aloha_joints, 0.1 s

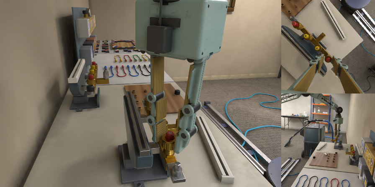R joints -19 64 56 0 60 159, 1006 340 152, 0 0 -100, -64 77 0, 39. Torso joints 191. Base. Camera 1117 659 379, -15 -91 -39, -99 16 1
[-0.335, 1.114, 0.977, 0.000, 1.051, 2.783, 0.22, 0.191, 0.000, 0.000, 0.000]

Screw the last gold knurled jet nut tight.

[-0.335, 1.114, 0.977, -0.001, 1.050, 2.415, 0.22, 0.191, 0.000, 0.000, 0.000]
